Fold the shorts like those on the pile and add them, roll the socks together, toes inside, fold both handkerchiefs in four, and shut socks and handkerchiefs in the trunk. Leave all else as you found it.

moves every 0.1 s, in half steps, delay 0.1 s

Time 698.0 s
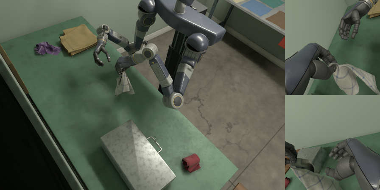C553 R461730483559538429423500436030t515524625i521570625m504569625r488570622l472572609e506765552 L488720458487599502598514484000t516452621i521441626m505443625r487447622l473446609e562726413

L499498501501526501500
L499498501501526501500
L500500503500526500500
L500500503499524501500
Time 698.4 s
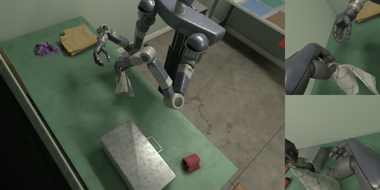C553 R461730483559538429423500436030t515524625i521570625m504569625r488570622l472572609e506765552 L488720458487599505593514466000t515452621i521441626m505443625r487447622l473446609e563727413

L499498501500514500500
L500498503500504500500
hold
hold
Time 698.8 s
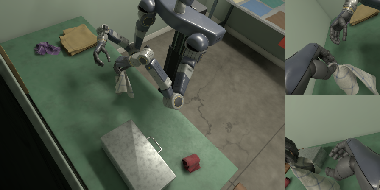C553 R461730483559538429423500436030t515524625i521570625m504569625r488570622l472572609e506765552 L487720459487599506589514457000t515452621i521441626m505443625r487447622l473446609e562727414

hold
hold
hold
hold
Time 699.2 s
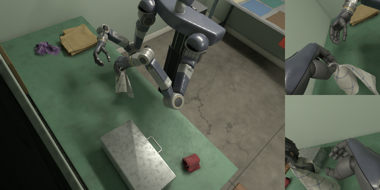C553 R461730483559538429423500436030t515524625i521570625m504569625r488570622l472572609e506765552 L487720459487599506589514458000t515452621i521441626m505443625r487447622l473446609e562727414

hold
L503498500
hold
hold
hold
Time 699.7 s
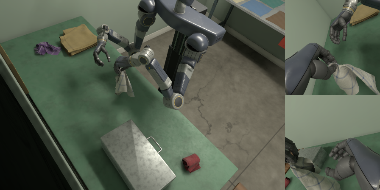C553 R461730483559538429423500436030t515524625i521570625m504569625r488570622l472572609e506765552 L487720459487599506589514458000t515452621i521441626m505443625r487447622l473446609e563727414

hold
hold
hold
hold
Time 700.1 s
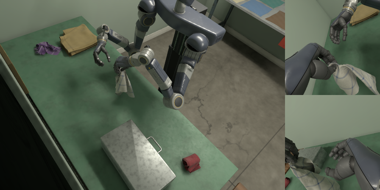C553 R461730483559538429423500436030t515524625i521570625m504569625r488570622l472572609e506765552 L487720459487599506589514458000t515452621i521441626m505443625r487447622l473446609e563727414

hold
hold
R512504487506502500500i500499500
R523508472513506498500t500501500r500499500l500499500
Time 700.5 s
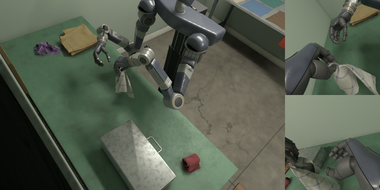C553 R461730483558538429423500437030t515524625i521570625m504569625r488570622l472572609e506765552 L487720459487599506589514458000t515452621i521441626m505443625r487447622l473446609e563727414

R527508468514508497500m500499500
R526508469513508498500m501500500
R524508471513506498500i500499500m500499500
R526508469513506498500t500501500m500500501l500499500
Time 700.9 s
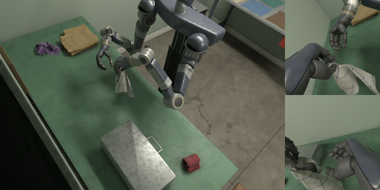C553 R466733476556545430420508441029t515525625i521569625m504569625r488569622l472571609e507765551 L487720459487599506589514458000t515452621i521441626m505443625r487447622l473446609e562727414

R524508468513508498500m500499500
R526508469513508498500t500501500r500499500
R526508469513506498500
R523506472511506500500
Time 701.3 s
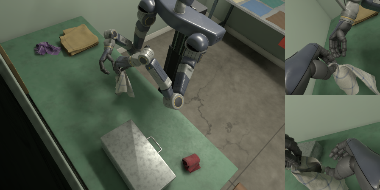C553 R471735469553550432417515447027t516526625i521568625m504568625r488568622l472570609e507765550 L487720459487599506589514458000t515452621i521441626m505443625r487447622l473446609e562727414

R515504484508504500500
hold
hold
hold
hold
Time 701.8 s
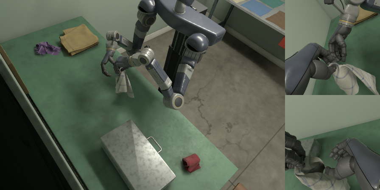C553 R473736465552554433416518449027t516526625i521568625m504568625r488568622l472570609e506764548 L487720459487599506589514458000t515452621i521441626m505443625r487447622l473446609e563727414

hold
R505504494
R512510487
R514512485
R514510485497500500500
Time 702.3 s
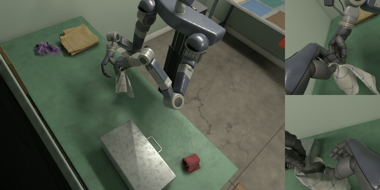C553 R474737464552554433416518449027t516526625i521568625m504568625r488568622l472570609e507765548 L487720459487599506589514458000t515452621i521441626m505443625r487447622l473446609e563727414

R512512487
R514512488
R512512487
R511512488
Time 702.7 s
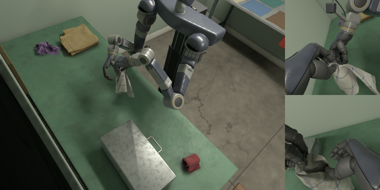C553 R477740461552553433416518449027t516526625i521568625m504568625r488568622l472570609e509765549 L487720459487599506589514458000t515452621i521441626m505443625r487447622l473446609e563727414

R511514488
R511514488
R507508493
hold
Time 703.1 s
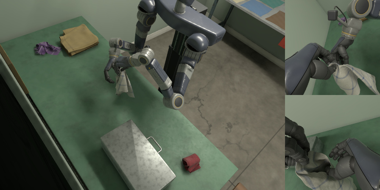C553 R479743457552553433416518449027t516526625i521568625m504568625r488568622l472570609e511766550 L487720459487599506589514458000t515452621i521441626m505443625r487447622l473446609e563727414

hold
hold
hold
hold
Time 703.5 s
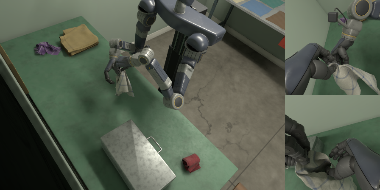C553 R479743457552553433416518449027t516526625i521568625m504568625r488568622l472570609e512766550 L487720459487599506589514458000t515452621i521441626m505443625r487447622l473446609e563727414

hold
hold
hold
hold
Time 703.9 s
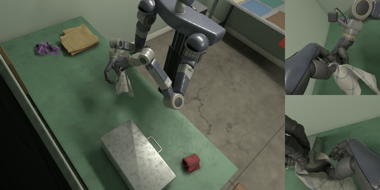C553 R479743457552553433416518449027t516526625i521568625m504568625r488568622l472570609e512766550 L487720459487599506589514458000t515452621i521441626m505443625r487447622l473446609e563727414

hold
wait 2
Rt499501500i500499500r500499500l501499500
R503500500t500503499r500495500l501494500
R506502500t500509498i500496499m500498499l500494500
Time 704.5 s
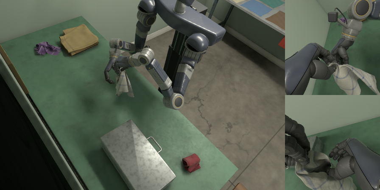C553 R479743457552553433416518449027t515526625i521568625m504568625r488568622l472570609e512766550 L487720459487599506589514458000t515452621i521441626m505443625r487447622l473446609e563727414

R507502498t500504500i500495500m500495500l500496500
hold
R503500500m500496501
Rt500507498i500497499m500499499r500496500l500496500
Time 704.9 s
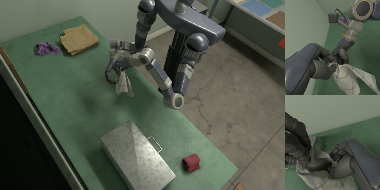C553 R480744457552553433416518449017t515531624i521563625m504564625r488563622l472565609e512766550 L487720459487599506589514458000t515452621i521441626m505443625r487447622l473446609e563727414

R503498503t500503500i500497500m500497500r500497500l500498500
R503498503t500506498i500497499m500498499r500495500l500495500
Rt501511496i500493498m500496499
Rt502521492i500489496m500494498r500496500l500496500
